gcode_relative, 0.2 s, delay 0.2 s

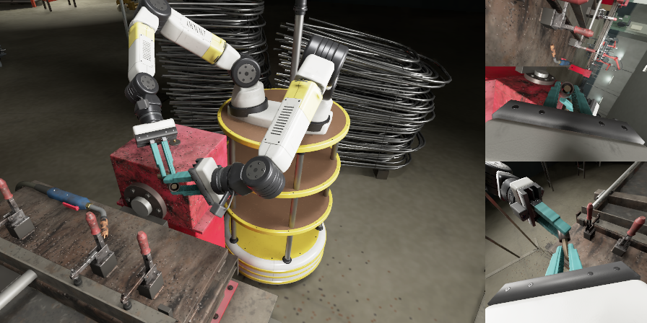R 699 -110 1011, 52 60 -61, 76 -65 0, 13. L 737 -68 1010, 0 -93 -37, 11 -37 92, 27. Camera 1239 343 1517, -75 -33 -57, -40 92 0

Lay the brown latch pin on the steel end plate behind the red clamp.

T1 G91 G1 X0.0 Y0.0 Z0.0 A0.0 B0.0 C0.0 S0.2
T2 G91 G1 X-0.7 Y-0.9 Z-0.1 A0.0 B0.0 C0.0 S42.4
